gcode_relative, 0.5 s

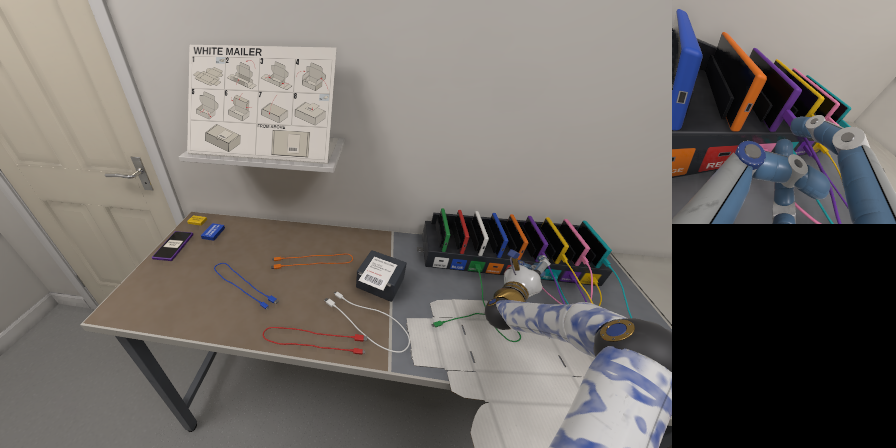R 751 -296 111, 82 -57 0, -57 -82 0, 24, tips 0 28 103, 14 8 147, -13 8 147. Base. Camera 26 166 721, 79 13 -60, 17 -99 0

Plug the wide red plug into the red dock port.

G91 G1 X-16.6 Y7.8 Z34.0 A0.0 B0.0 C0.0 S23.4
